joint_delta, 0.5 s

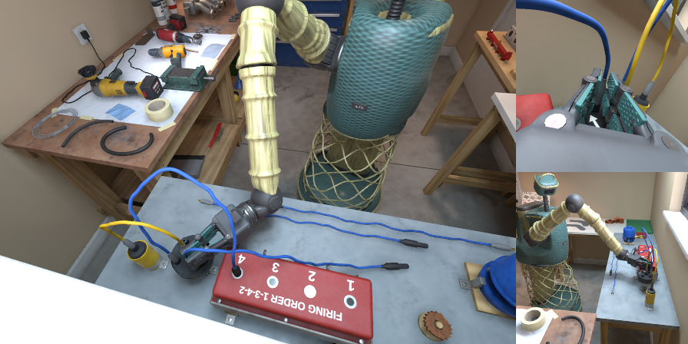R joints 130 4 18 99 29 68 150, 979 -166 990, 95 -32 0, -32 -95 0, 13. Torso joints 504. Base. Camera 1038 97 1536, -49 -37 -79, -52 85 -8

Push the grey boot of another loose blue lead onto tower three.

R494498498498503495503487 T499 B500500500
